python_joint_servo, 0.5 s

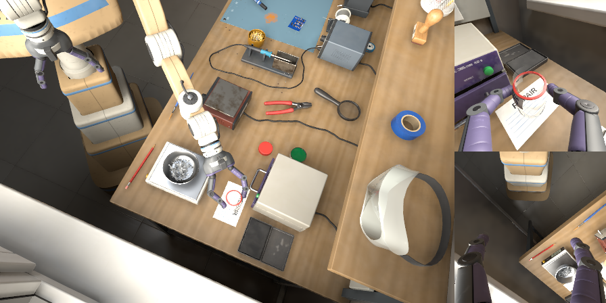R joints 121 -15 -89 87 -84 30 104, 282 34 256, 0 0 -100, 0 100 0, 126, tips 0 -74 146, 0 74 147. L joints 41 2 3 47 1 -27 89, 707 332 58, 86 8 -50, 9 -100 0, 49, tips 0 33 146, 0 -32 146. Torso joints 566. Camera 875 208 890, -35 18 -92, 38 92 4
right.servo_j([2.115, -0.270, -1.558, 1.513, -1.461, 0.520, 1.814])
right.gripper.move(0.126)
right.move_thumb(0.000, -0.074, 0.146)
right.move_index(0.000, 0.074, 0.147)
left.servo_j([0.722, 0.038, 0.061, 0.813, 0.024, -0.475, 1.558])
left.gripper.move(0.049)
left.move_thumb(0.000, 0.033, 0.146)
left.move_index(0.000, -0.032, 0.146)
torso.move(0.566)

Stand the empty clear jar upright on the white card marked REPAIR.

left.servo_j([0.723, 0.038, 0.060, 0.811, 0.024, -0.474, 1.558])
left.gripper.move(0.068)
left.move_thumb(0.000, 0.043, 0.146)
left.move_index(0.000, -0.042, 0.146)
